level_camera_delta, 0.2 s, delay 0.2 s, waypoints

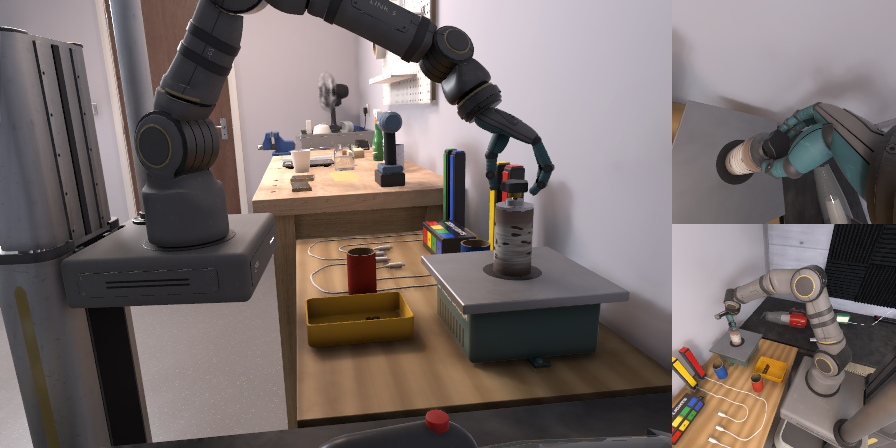R 258 125 699, -2 100 2, 84 3 -54, 45, tips 13 11 104, 18 69 105, 3 69 105. Base. Camera 365, -1 24 97, 100 5 0

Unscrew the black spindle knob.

R503497498498575499501t499500500i500500500m500501500 B500500500
